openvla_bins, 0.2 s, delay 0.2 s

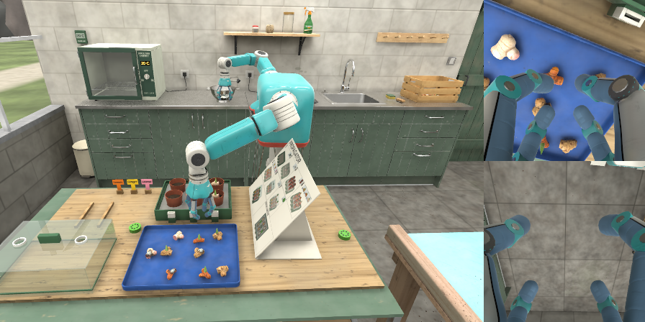R -111 -418 1839, -2 89 45, -66 33 -68, 80, tips 0 -46 123, 46 0 123, 0 47 123, -47 0 123. L -137 171 940, -1 89 45, 35 -42 84, 30, tips 0 22 124, 22 0 123, 0 -22 124, -21 0 123. Base. Camera 692, 2 -90 -45

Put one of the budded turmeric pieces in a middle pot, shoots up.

128 128 128 128 128 128 161 128 128 128 128 128 128 128 128 128 128 128 128 127 139 130 128 133 129 62 128 128 128 128 128 128 128 128 128 128 128 128 128 128 128
